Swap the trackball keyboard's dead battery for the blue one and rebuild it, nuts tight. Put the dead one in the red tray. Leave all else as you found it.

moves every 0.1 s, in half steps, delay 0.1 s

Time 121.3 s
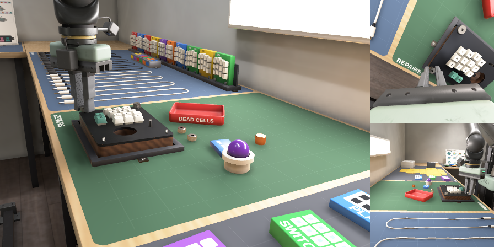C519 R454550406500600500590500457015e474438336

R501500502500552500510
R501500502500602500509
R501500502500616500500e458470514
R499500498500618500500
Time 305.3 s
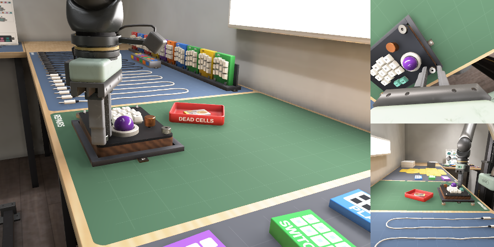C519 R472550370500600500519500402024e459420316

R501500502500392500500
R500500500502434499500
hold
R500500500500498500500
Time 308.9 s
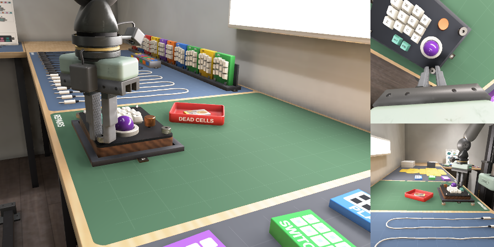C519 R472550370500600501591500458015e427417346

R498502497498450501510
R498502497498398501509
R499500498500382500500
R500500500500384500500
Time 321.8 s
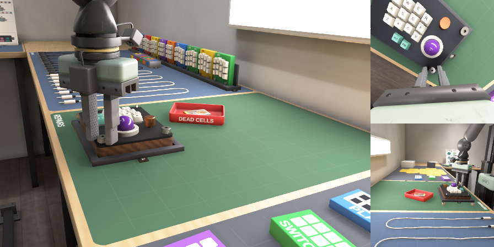C519 R472549370500600500597500474025e427416345

R492476518500394500500
R484486537500392500500
R474494556500392500500e508500498
R466498570500392500500e508506510
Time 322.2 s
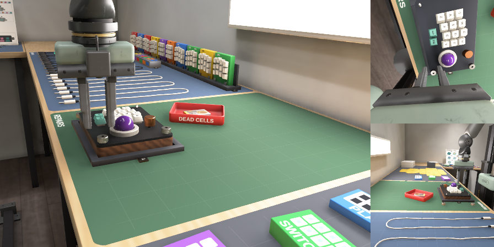C519 R468546378500600500584500554025e428414341

R462500576500392500500e505510518
R460500577500390500500e507512521
R462500576500392500500e510512522
R464500575500392500500
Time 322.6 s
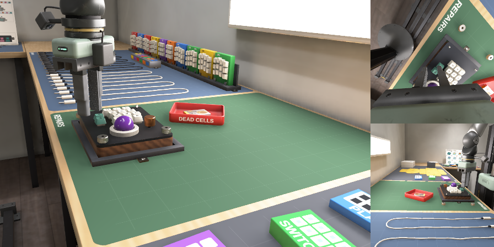C519 R460546395500600500515500599025e429417346

R462500576500392500500
R461500574500392500500
R464502575501392502500
R466506570501392502500
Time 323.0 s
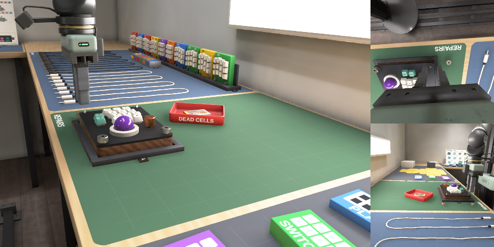C519 R451546411500600500436500577025e432421352

R474520551500392500500e532528525
R484530529500400500500
R495520512500440500500
R497506504500480500500
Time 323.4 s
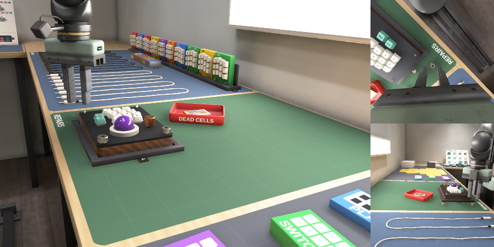C519 R447550419500600499402500520025e438427357

hold
hold
R502516499500466500500
R502532499500430500500
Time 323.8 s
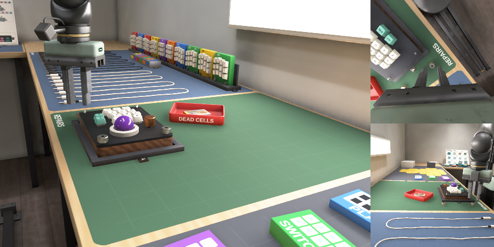C519 R447552419500600500400500507025e440428357

R500532500500418500500
R500520500500418500500
R500514500500418500500
R500508500501424502500
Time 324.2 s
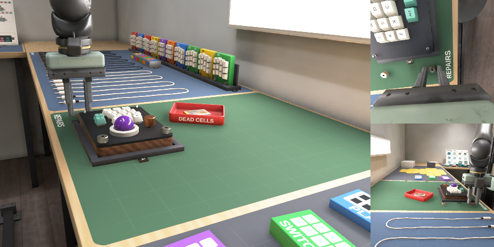C519 R447557419500600500416500446025e446432358

R499504498500454500500
hold
R498500501500498500500
hold
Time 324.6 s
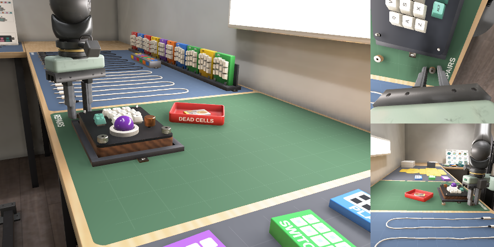C519 R447558419500600500429500430025e448432358

hold
R500500500500502500475
hold
hold
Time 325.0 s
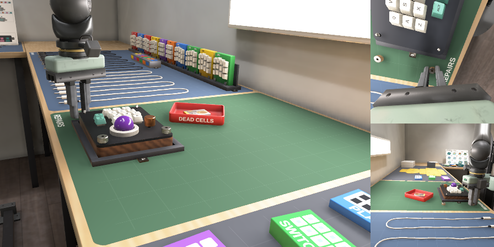C519 R447558419500600500428500430015e449432358

hold
R500498500500492500500
R500486500500452500500e522502486
R500474500500412500500e536500473
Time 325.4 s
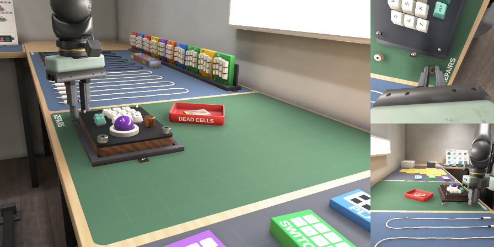C519 R447556419500600500441500420015e450432356

R502462499500400500500e534496467
R503456496500402500500
R507458484500402500500
R515464473500404500500
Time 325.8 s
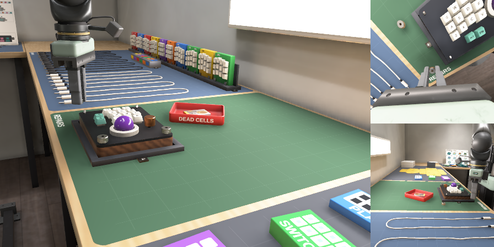C519 R448547417500600500513500401015e457431348

R519474464500404500500
R522484458500404500500e539500446
R521490459500404500500e542506449
R518494462498410501500
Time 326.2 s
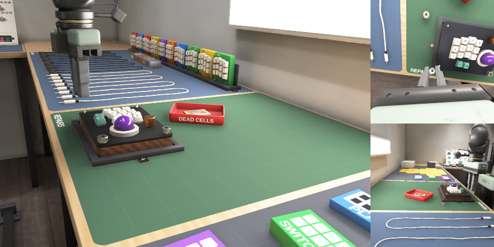C519 R453543409500600500577500436015e465431337

R509496479500444500500
R503500494500482500500
hold
hold
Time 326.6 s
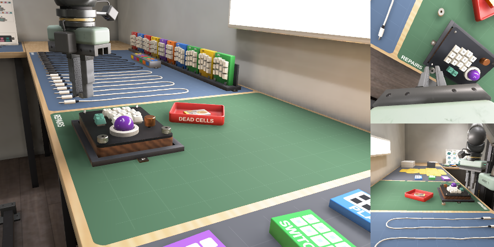C519 R454543406500600500590500457015e468431334

R498512501
R499526503
R501526502
R500518500
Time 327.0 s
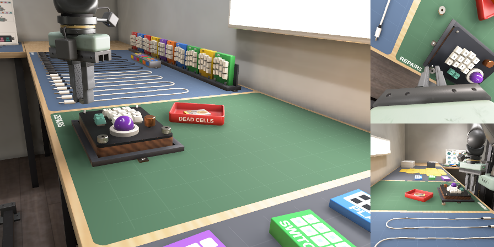C519 R454547406500600500590500457015e469433336

R500514500
R500512500
R500508500
R500506500
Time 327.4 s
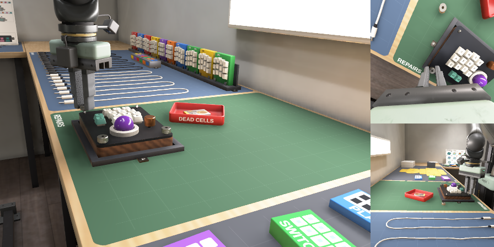C519 R454549406500600500590500457015e470434337

R500504500
hold
hold
R500502500500550500500
R500502500500600500500
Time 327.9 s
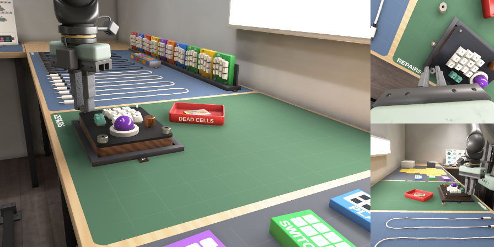C519 R454550406500600500582500443015e468433338

R499502498500616500500
R499502498500616500500e460478515
R499502498500614500500
R499502498500616500500
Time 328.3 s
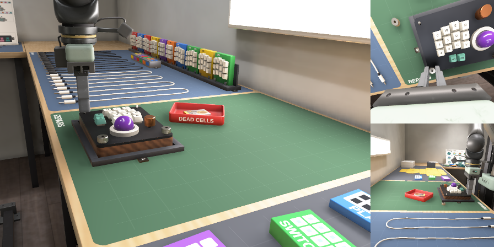C519 R454550406500600500507500400015e459428341

R499502498500616500500
R499502498500616500500
R499502498500616500500
R499502498500616500500e467492514
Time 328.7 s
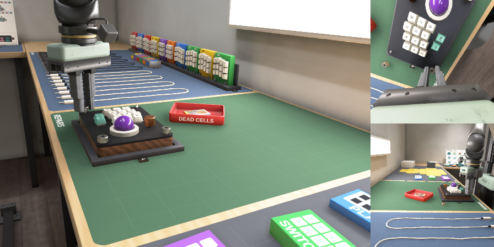C519 R454550406500600500426500432015e449424345

R499502498500616500500
R499502498500616500500
R499502498500616500500
R499504498500616500500
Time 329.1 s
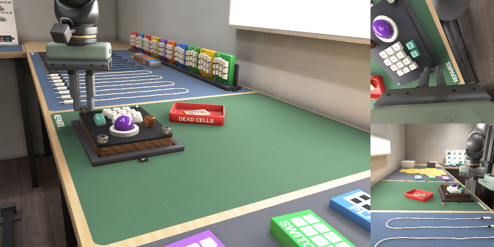C519 R454550406500600500401500516015e441422348

R500504500500616500500
R500504500500616500500
R500504500500616500500e471498514
R499504498500616500500
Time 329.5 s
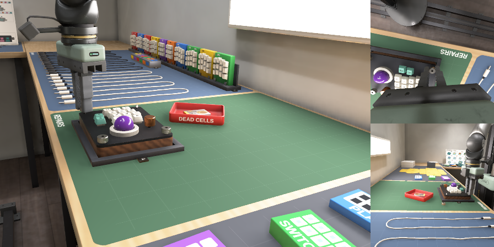C519 R454550406500600500451500587015e433422352

R499504498500616500500
R499504498500616500500
R499504498500616500500
R499504498500616500500e471504514
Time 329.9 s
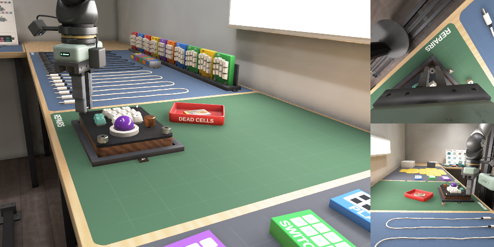C519 R454550406500600500538500593015e426422355

R501504497500616500500
R501504497500616500500
R501504497499616498500
R501504497499608498500
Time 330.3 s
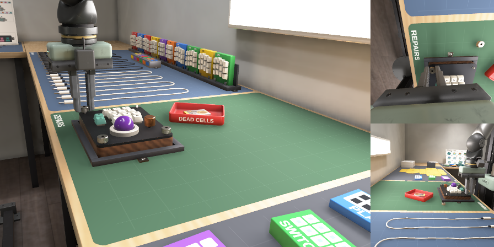C519 R454550407500600501596500528015e418423358

R501504497500566500500e485504511
hold
hold
R499504498497500499500
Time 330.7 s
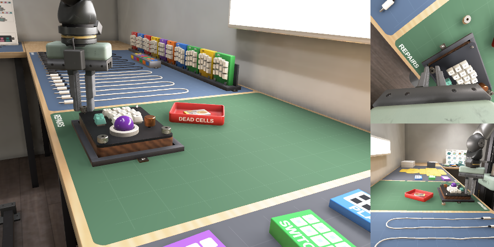C519 R454550407500600501600500499015e416423360

hold
hold
R500502496500448500510
R500502496500398500509
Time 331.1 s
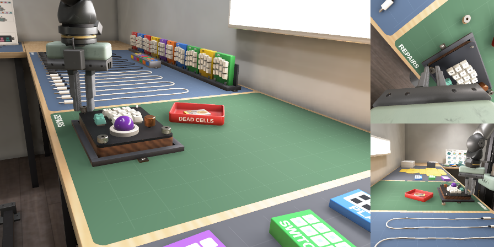C519 R454550406500600500599500514024e417423359

R499502498500384500500
R499500503500382500500
R501498502500382500500e539496483
R500500500500384500500
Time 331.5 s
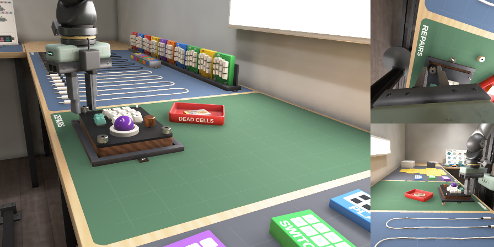C519 R454550406500600500550500587024e425422355

R500500500500384500500
R500500500500384500500
R500500500500386500500
R500500500499384498500e537502484
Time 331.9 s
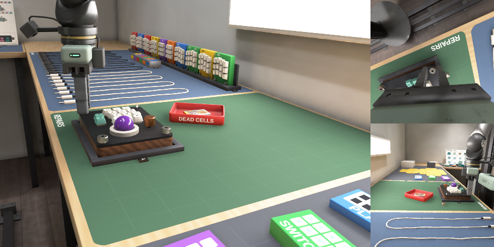C519 R454550406500600500464500593024e432421352

R500500500500384500500
R502500499498386501500
R500500500500384500500
R498500501500384500500
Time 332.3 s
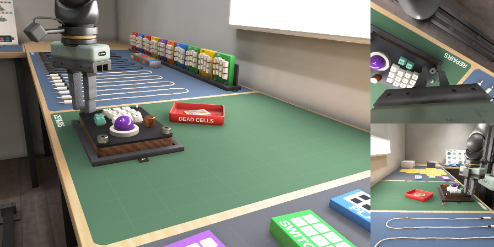C519 R454550406500600500404500529024e440422349

R500500500500384500500
R500500500500384500500
R500500500500384500500e541510484
R500500500500384500500
